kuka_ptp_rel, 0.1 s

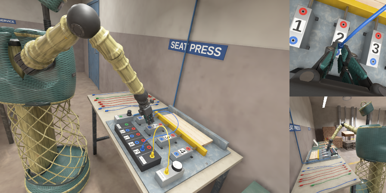R joints 125 30 23 107 -87 -17 36, 801 -203 116, 37 23 -90, 51 -86 0, 12. Torso joints 716. Base. Camera 688 -1067 649, 6 92 -38, 99 -1 12

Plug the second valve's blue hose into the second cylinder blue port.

PTP_REL {A1 -0.01, A2 -0.22, A3 -0.84, A4 0.46, A5 -2.03, A6 0.87, A7 2.05}
GRIP(0.0)
